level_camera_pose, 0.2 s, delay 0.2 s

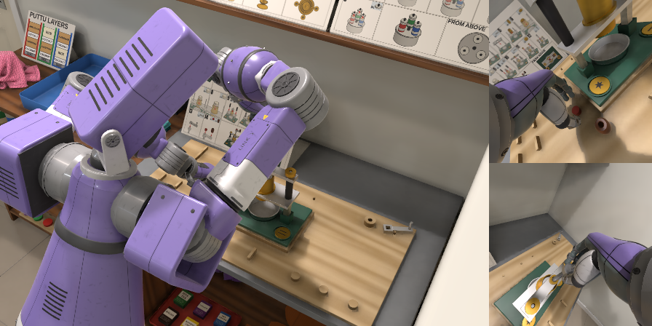R 62 790 1021, 1 100 0, 97 0 -26, 20, tips 15 28 124, 24 63 126, 6 64 126, -10 43 56. L -97 1051 1070, 0 100 0, -74 0 -67, 45, tips 15 -17 124, 24 -76 125, 6 -77 125, -10 -40 66. Base. Camera 1100, 0 65 76, 100 -1 0
R515697505501600500597500474020t500500500i500500500m500500500r500500500 L476763518500600500426500433045t500500500i500500500m500500500r500500500 B500500500

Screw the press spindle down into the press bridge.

R515697505500600500598500479022t500498500i500502500m500502500 L476763518500600500426500433044t501501500
